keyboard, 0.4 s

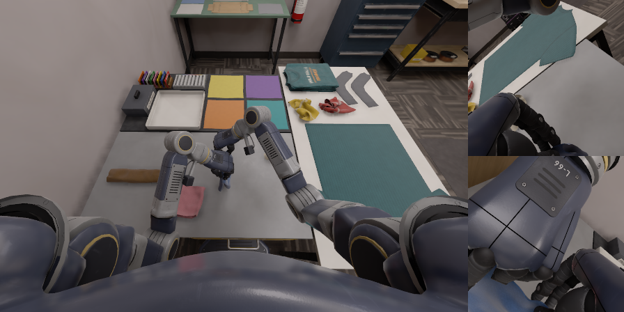R -40 584 343, 0 100 0, -100 0 0, 0, tips 14 36 124, 25 50 125, 4 50 125, -10 43 56, -22 42 50. L -40 584 246, 0 100 0, -100 0 0, 0, tips 15 -36 125, 24 -51 125, 7 -51 126, -10 -43 56, -22 -41 51. Base. Head 0 60. Camera 1530, 0 87 50, 100 0 0

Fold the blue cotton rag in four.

R> a8 f1 s57 L> a8 f2 s57
